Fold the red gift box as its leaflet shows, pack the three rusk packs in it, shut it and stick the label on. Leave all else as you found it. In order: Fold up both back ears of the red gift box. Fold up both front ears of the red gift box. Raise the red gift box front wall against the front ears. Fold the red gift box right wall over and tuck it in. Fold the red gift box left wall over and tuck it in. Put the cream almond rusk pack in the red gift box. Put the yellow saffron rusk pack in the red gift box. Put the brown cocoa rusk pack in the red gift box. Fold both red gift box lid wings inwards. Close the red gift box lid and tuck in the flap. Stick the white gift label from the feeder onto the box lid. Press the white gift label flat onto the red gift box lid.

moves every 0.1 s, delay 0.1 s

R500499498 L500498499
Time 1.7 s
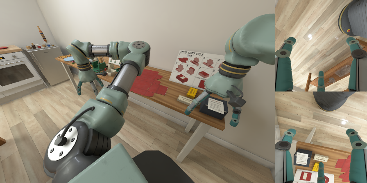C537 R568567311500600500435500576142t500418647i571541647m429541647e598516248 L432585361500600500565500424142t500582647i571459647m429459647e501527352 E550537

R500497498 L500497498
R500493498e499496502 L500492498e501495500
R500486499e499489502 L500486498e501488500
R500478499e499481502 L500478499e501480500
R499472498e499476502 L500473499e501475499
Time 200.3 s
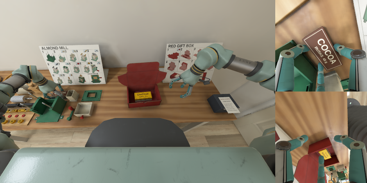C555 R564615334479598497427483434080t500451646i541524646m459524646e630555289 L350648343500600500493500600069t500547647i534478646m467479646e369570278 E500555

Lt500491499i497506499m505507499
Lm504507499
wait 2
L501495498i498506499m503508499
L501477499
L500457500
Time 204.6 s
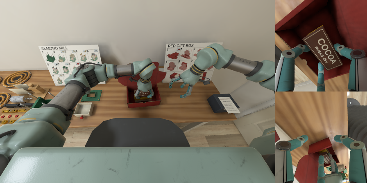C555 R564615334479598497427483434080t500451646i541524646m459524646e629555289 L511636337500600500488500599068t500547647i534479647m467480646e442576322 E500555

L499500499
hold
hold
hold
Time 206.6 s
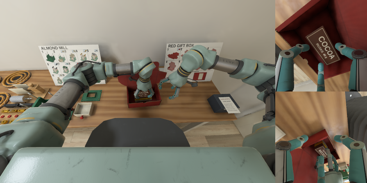C555 R548615332479598499423483438080t500451646i541524646m459524646e621558298 L510628337500600500488500599077t500552647i538477647m463478646e440570323 E500555

L461469493499485497500t500497500
L449481492498481496500t500497500
L441490491497478495500i501500500
L439494490497478495500m499500500
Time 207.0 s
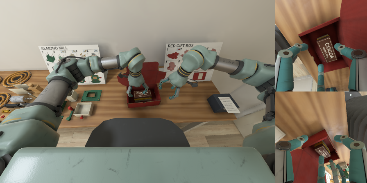C555 R547615332479598499423483438080t500451646i541524646m459524646e621558298 L494619334505600499468503595080t500549647i541476647m459476646e423569321 E500555

L439494489498478495500e438513473
L440494489498478495500
L440493489498477495500
L440494489497477495500
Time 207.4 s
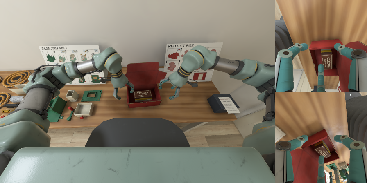C555 R548615332479598499423483438080t500451646i541524646m459524646e622558298 L473618331512599499444508582080t500549647i541476647m459476646e401573310 E500555

L440494490497477495500
L440494490498478495500
L440494490498478496500
L444494490498479496500
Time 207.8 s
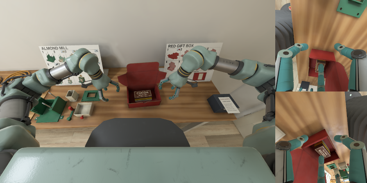C555 R548615332479598499423483438080t500451646i541524646m459524646e622558298 L453616328518598500424514563080t500549647i541476647m459476646e382574294 E500555

L461495493498485497500
L481497496
hold
L501499500
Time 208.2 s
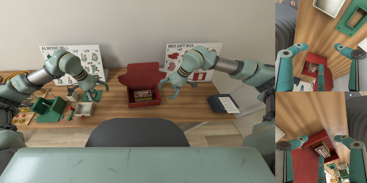C555 R548615332479598499423483438080t500451646i541524646m459524646e622558298 L443615326521598501417518552080t500549647i541476647m459476646e375573286 E500555

hold
hold
hold
R499498498 L501499498
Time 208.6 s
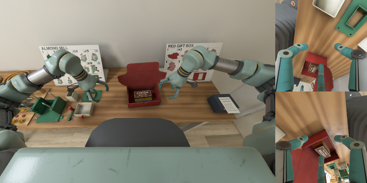C555 R548615332479598499423483438080t500451646i541524646m459524646e622558298 L443615326521598501417517553080t500549647i541476647m459476646e375573285 E500555

R499499499
R499499499
hold
hold
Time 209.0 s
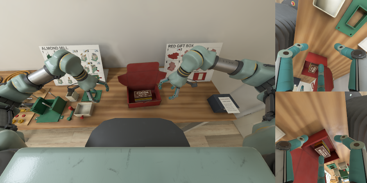C555 R548615332479598499423483438080t500451646i541524646m459524646e621558298 L443615326521598501417517553080t500549647i541476647m459476646e375573286 E500555

B500499500
B500491503
B499476509
B498460514
B497452517
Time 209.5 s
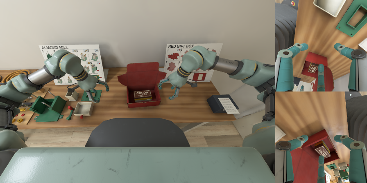C555 R549615332480598499423484438080t500451646i541524646m459524646e627558298 L444616326522598501417518553080t500549647i541476647m459476646e380573285 E500555

B497453515
B498463512
B499481506
hold
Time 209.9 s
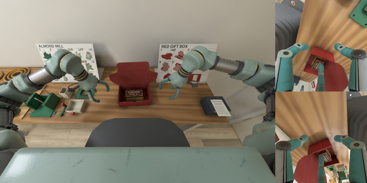C555 R546616332478598499424482438080t500451646i541524646m459524646e618558299 L442615326520598501417516553080t500549647i541476647m459476646e371573286 E500555

hold
hold
hold
hold
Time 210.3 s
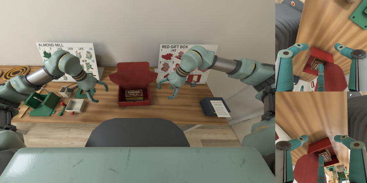C555 R548615332480598499423484438080t500451646i541524646m459524646e624558298 L443616326522598501417518552080t500549647i541476647m459476646e377573285 E500555

hold
hold
hold
hold
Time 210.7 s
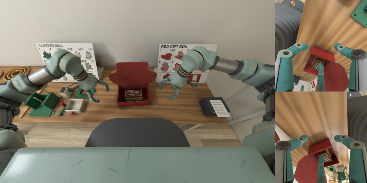C555 R547615332479598499423483438080t500451646i541524646m459524646e620558298 L443615326521598501417517553080t500549647i541476647m459476646e374573286 E500555

hold
hold
R495490511496509509500 L506490511497491491500
R488482523491518518500 L511481524493482481500
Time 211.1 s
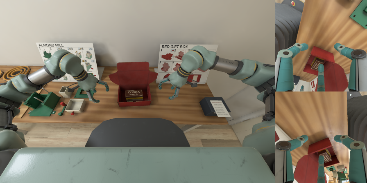C555 R548615332479598499423483438080t500451646i541524646m459524646e622558298 L443615326521598501417518553080t500549647i541476647m459476646e375573286 E500555

R483476533488525524500 L514476534490475475500
R482478535487525524500 L513477535490474475500
R483480537487525521500 L512480537490475479500
R483483540487524517500 L511482540489475482500
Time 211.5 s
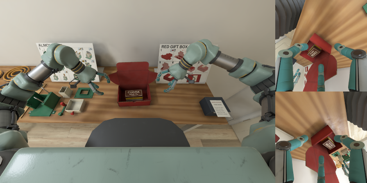C555 R542608341457590495418458461080t500451646i541524646m459524646e621562298 L447609336544590500414542529080t500549647i541476647m459476646e377577286 E500555

R485487542487523512500 L511487543488477487500
R486491543487521507500 L510491545488479491500
R487495544487520504500 L509494546488481495500
R488496542488518502500 L507496543488482497500
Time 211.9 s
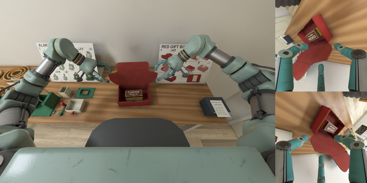C555 R535603358440580496420440497080t500451646i541524646m459524646e612566306 L452603353560580503420560494080t500549647i541476647m459476646e386580295 E500555

R492497529492512501500 L505496529492488499500
L502498513496494500500
L501498501
hold
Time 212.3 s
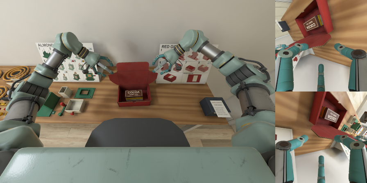C555 R532603367439579496422439513080t500451646i541524646m459524646e606565309 L454603363561579503423560477080t500549647i541476647m459476646e390579299 E500555

hold
hold
hold
R500500500 L500499500
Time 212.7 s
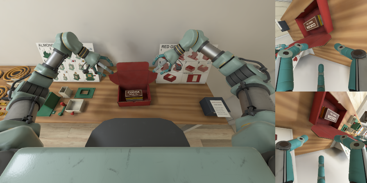C555 R532603368439579496422439513080t500451646i541524646m459524646e606565310 L454603363561579503423560477080t500549647i541476647m459476646e390579300 E500555

R500500500 L500499500
hold
hold
hold
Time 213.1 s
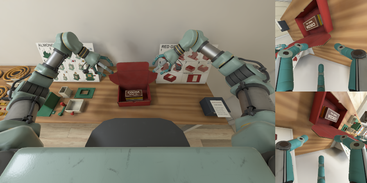C555 R532603368439579496421439513080t500451646i541524646m459524646e606565310 L453603363561579503423560477080t500549647i541476647m459476646e390579300 E500555

R488499498 L513499499
R477499497499501500500 L524499500500499499500
R474499497496505500500 L528499500496495499500
R482499497491511500500 L519499499492489499500
R494499495487517501500 L508499495487483498500
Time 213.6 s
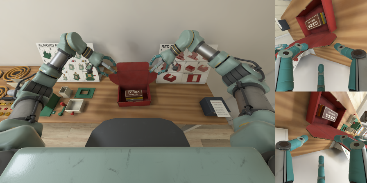C555 R526603368439579496422440517080t500451646i541524646m459524646e602566312 L460603364562579503425560473080t500549647i541476647m459476646e394581302 E500555

R501500491484521503500 L500500491484480496500
R505501489482522505500 L497501489482479493500
R504502488481521507500 L497502488482479491500
R502503489481520509500 L500503488482480489500
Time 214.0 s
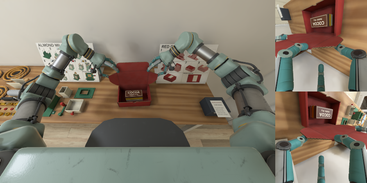C555 R525604365436577496430443543081t500452646i542524646m459524646e604568310 L461603362564577503435557449081t500549647i543477647m459476646e394583300 E500555

R499504488482518512500i499501500 L502505488483482487500e504529485
R494504486485513516500i498501500 L507504487486486482500i498498500e507534482
R490503484490508519500i498502501 L512504485492491480500e509538480
R487501484500500519500 L515500485503500481500i498497500
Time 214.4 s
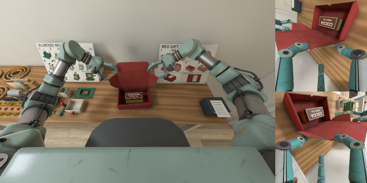C555 R525605361424564495451447570080t500452646i542523646m459524646e608578304 L462605357576565504460552425080t500548647i543477647m459476646e395596293 E500555

R486498484511493517500 L516498486513507485500i498497500
R486495486519488514500i499502500 L516495488521512488500t500499500
R487494487522487511500i500501500 L515494489523513491500i500499500
R491495492516491507500i500499500 L511495492517510494500i501501500
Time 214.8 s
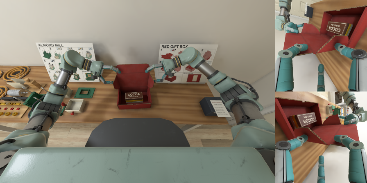C555 R521604357414550495458434562081t500450646i541525647m459524646e609584301 L467604354586551505465566433081t500550647i541474647m459476646e396602289 E500555

R494497495509495504500t500502501i501499500 L506497496
Lt500497499i501501500
hold
Rt500502500 Lt500497500
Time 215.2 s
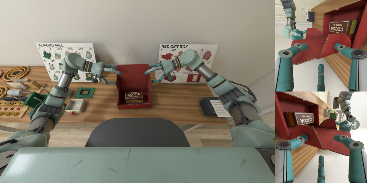C555 R518603355411545494458423549081t500451647i542524647m459524646e609587299 L469603352589546505464576446081t500549646i542476647m459476646e396604288 E500555

hold
Rt500504499i497498499m503498500 L502499498t500495500i497502500m503502500
R497499494503499502500t500512499i490494499m510494500 L504499494503501498500t500488500i490506500m510506500
R495499488505498504500i490494500 L507498488506502497500t500488500i490506500m510506500
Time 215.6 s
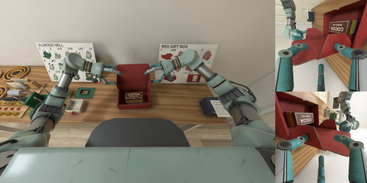C555 R518603355411545494458423549078t500452647i540523647m460524646e609587299 L469603352589546505464576446078t500548646i540476647m460477646e397604287 E500555

R493499483507496506500t500512500i490494500m510494500 L509498483508503495500t500488500i490506500m510506500
R492498482507496507500t500512500i490494500m510494500 L510498482508503494500t500488500i490506500m510506500
R489499488504498509500t500512500i491495500m509494500 L512499489505502491500t500488500i490506500m509505500
R486501496501499511500t500502499i498499499m502498499 L515500498502500489500t500499499i499501499m501501499
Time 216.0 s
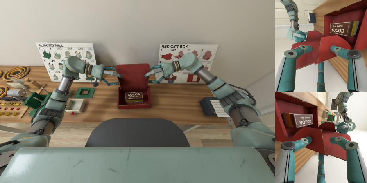C555 R517603351409541494461418543053t500464647i529517646m471517646e610590296 L471603348591541506466581453053t500536647i529483647m471483647e397608283 E500555

R484502503504499511500t500502498i496498498m504498498 L516501505505501489500t500499498i497502498m503501498
R485501506510497510500t500502498i497498498 L515502508510503491500m502501498
R487500506517495507500t500506499i495497499m506497499 L512500507517505494500
R490499504521493505500t500506499i495497499m506497499 L509500506522506497500t500495500i496502499m505503499
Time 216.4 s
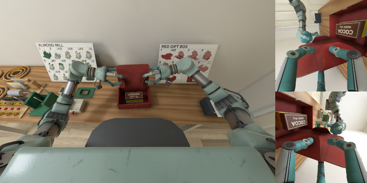C555 R512604351404529494471411536042t500468645i523513645m476514645e605597296 L477603349596529506476589460043t500532645i524486645m475486645e402613282 E500555

R492499503524493504500t500506499i495497499m507497498 L506499504524507499500t500495500i495503499m506503499
R494498501524493503500t500507498i494497498m509496497 L505499503524507500500t500494499i494503498m506504498
R496499501517496502500t500507498i494497498m509496497 L503499501517505501500t500493498i493504498m507504498
R498499500509498500500t500506499m508497498 Lt500493498i494503498m507504498
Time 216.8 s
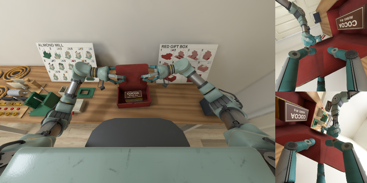C555 R509604353404526494474404508030t500474645i517510643m480510644e603598297 L479603351596526506475596488031t500527645i519489644m481489644e404613284 E500555

R499499499t500505499i497498499 L500498499503500500500i496503499
Ri498498500m506497499 Lt500495499i497502499m505503499
Rt500505499i497498500m506497499 Lm505503499
Ri499499500m505497499 L501499499t500495499i498501500m506503498
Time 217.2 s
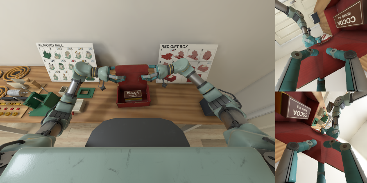C555 R509604353404526494474404503022t500478644i513507642m484509644e603598297 L479603351596526506475596493024t500524644i513492642m483490644e403613283 E500555

Rt500502500i501501501m503498500 L501499499t500494499i498501500
Rt500500501i503502502m501499501 Lt500495499m505503498
Rt500499501i504502502m500500501 L501498498t500497500i501499502m503502500
Rt500499501i504502502m499501501 Lt500499500i504498502m501501500
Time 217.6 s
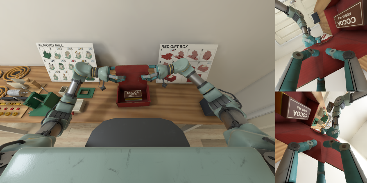C555 R509604353404526494474404504022t500478645i514508644m483509645e603598297 L479604351596526506475596493022t500523645i512493643m483490644e403613283 E500555

Lt500500501i505497502m500500501
Lt500501501i505497502
Ri501501501m500501500 Lm500499501
Ri501501501m500501500 Lt500501500i503498501m500499500
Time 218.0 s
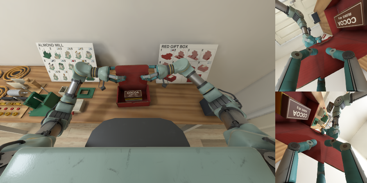C555 R509604353404526494474404504026t500477646i517510645m482510646e603598297 L479603351596526506475596493028t500524646i517490645m481490646e403613283 E500555

Rt500499501 Lm500499500
Rm500501500 Lt500501500m500499500
Ri501500500 L501499498500500500500
R501498498494501500500t500496501i505503501m496503501 L500499498494498500500t500505501i504497501m497497501e505501502
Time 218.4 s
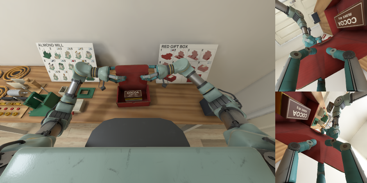C555 R509604353404526494474404504028t500476646i518510646m481510646e603598297 L479603351596526506475596493031t500525646i519489646m479490646e403613283 E500555

R502499498487503500500t500485501i514508502m487508502 L499499498487496499500t500514501i514492502m488492501
R503499498481505499500t500478500i521512501m480513501 L498498498481495499500t500521500i521488501m482488500
R503499498479506499500t500479499i519511499m481512499 L497499497479494499500t500519500i518490500m483488500
R504499497478506497500t500485499i513507499 L496499496478494500500t500514499m486490499
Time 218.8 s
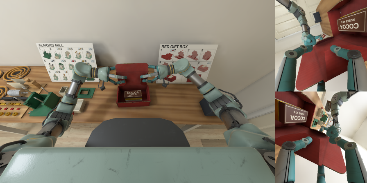C555 R510604353404526494473406523069t500456647i536521647m463521647e603598296 L479604350596526506476594474070t500544647i537479647m463479647e404614283 E500555

R505498495479506496500t500490499m495503499 L495499495478494501500t500509499m494496499
R508498494482506494500 L492498493482495503500i502499500m499499500
R511497493487505493500i501501500 L490497492487496505500t500503500m501501500
R513497492496502492500t500503500 L488496491495498508500t500498501
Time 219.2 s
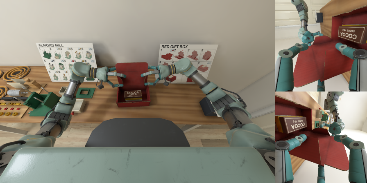C555 R512604351405531494470416545084t500446646i542524647m458524646e607595296 L476604348595530506477584451084t500553646i541476647m457475647e402613282 E500555

R514496491503498491500t500505501 L488496490502501510500t500496501
R518496494504498490500 L483496493502501511500
R523496499500500490500 L477497497499500510500t500499500i497502500m503502500
R531497503501500493500t500501500 L468497500500500507500t500496499i493504499m508504499
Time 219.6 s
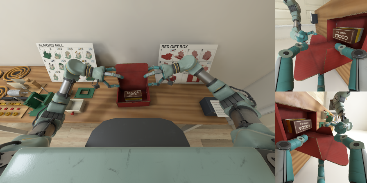C555 R518603349409541494460419544081t500451647i542524647m458524646e612589295 L470603346591542506466580451081t500550647i541476647m458476647e395608282 E500555

R538496505507497497500 L461496500507504503500t500499500i501500500m501500500
R544496506514493501500 L455495500514507501500t500499500i503498500m498499500
R545495505518491503500 L454495500518509499500e480486491
R534496504515493503500 L466496499515507499500
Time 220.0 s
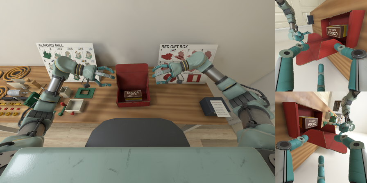C555 R533603352410543494457415531081t500452647i542524647m458524646e618585292 L456602347590544506461585464080t500548646i541476647m459476646e387602279 E500555

R518497501 L482498499
hold
hold
hold
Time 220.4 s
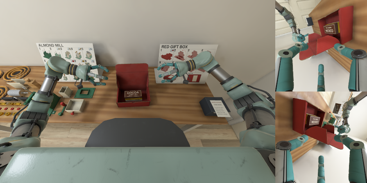C555 R537602353409542494458412523081t500452647i542524647m458524646e619584291 L451602347590542506461587471081t500548646i541476647m458476646e385601278 E500555

hold
hold
hold
R499498498
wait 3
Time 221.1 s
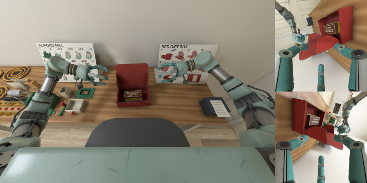C555 R537602352410542494458412523081t500452647i542524647m458524646e619584291 L451602347590542506461587471081t500548646i541476647m458476646e385601278 E500555

R498495499512497502500t500502500i498499500m502499500 L499507492510507504500t500497500i498501500m502501500
R495491500524495504500t500511500i491495500m509494500 L499516486520514507500t500489500i491506500m509506500
R492488501534494506500t500512500i490494500m510494500 L498524481527519510500t500488500i490506500m510506500
R491488501536494507500t500512500i490494500m510494500 L498525480528519510500t500496499i494504499m506504499
R492488501536494507500t500512500i489494500m510494500 L498525480529519511500t500484496i480512494m520512494
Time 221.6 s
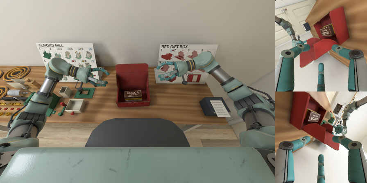C555 R535599353408538501462408496062t500462647i534520647m466519647e620587289 L451608342587549502451587498062t500538647i534481647m466480646e382600275 E500555

R492488501536493507500t500513500i489494500m510494500 L498525480529520511500t500496499i495503499m505502499
R492489501535494506500t500512500i489494500m510494500 L498524480529520511500t500485496i483510494m517509494
R491489502535494506500t500506500i495497500m506497500e490519497 L498524480527520510500t500506502i508495503m493495503
R492489502535494506500t500503500i495497500m505498500 L499521482525517509500
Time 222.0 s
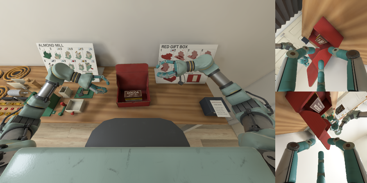C555 R532595354404529508471416454034t500477647i522513647m477513647e618592286 L450618336580560501445573540033t500527643i520489643m480488643e379599270 E500555

R492488502536493507500t500503499i496498499m503498499 L501519485521515508500
R492488502536493507500t500510496i488493495m511494495 L505516489518514507500
R492488503536494507500t500501500i499499500m501499500 L509516492516513508500
R492489503535494507500t500497501 L515517496515513508500m499500500
